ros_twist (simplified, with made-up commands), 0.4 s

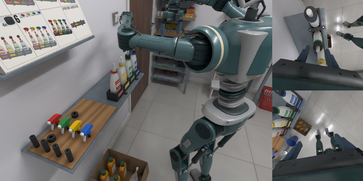R 411 68 355, 0 0 -100, 0 -100 0, 110. L 568 284 228, 0 1 -100, -96 -28 -1, 52. Base. Camera -356 733 611, 72 -40 -56, -48 -87 1

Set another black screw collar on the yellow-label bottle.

right_twist: {linear: {x: 0.000, y: 0.000, z: 0.000}, angular: {x: 0.00, y: 0.00, z: 0.00}}
right_gripper: {position: 0.110}
left_twist: {linear: {x: -0.003, y: 0.153, z: 0.016}, angular: {x: 0.00, y: 0.00, z: 0.47}}
left_gripper: {position: 0.052}
cmd_vel: {linear: {x: 0.000, y: 0.000}, angular: {z: 0.000}}
